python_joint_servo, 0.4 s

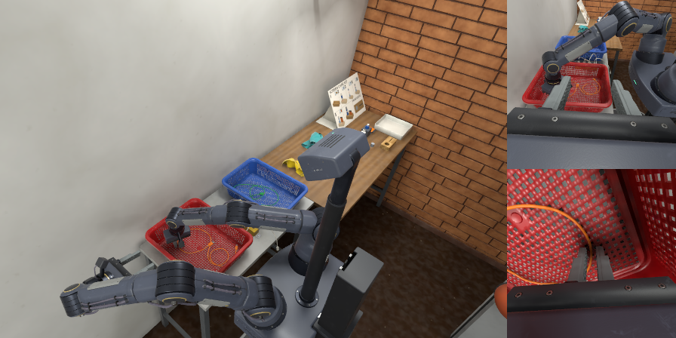R joints -44 94 -44 42 26 57 47, 594 116 819, 13 -5 -99, 38 93 0, 13. L joints 48 29 5 72 41 115 52, 402 384 1173, 4 -97 -26, -100 -3 -3, 60. Torso joints 573. Base. Camera -246 674 2157, 46 -60 -66, -76 -65 6
right.servo_j([-0.761, 1.636, -0.761, 0.742, 0.456, 1.000, 0.812])
right.gripper.move(0.013)
left.servo_j([0.843, 0.507, 0.085, 1.252, 0.708, 2.005, 0.909])
left.gripper.move(0.060)
torso.move(0.573)
base.move(0.000, 0.000, 0.000)

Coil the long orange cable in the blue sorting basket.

right.servo_j([-0.759, 1.637, -0.760, 0.737, 0.454, 1.002, 0.805])
right.gripper.move(0.000)
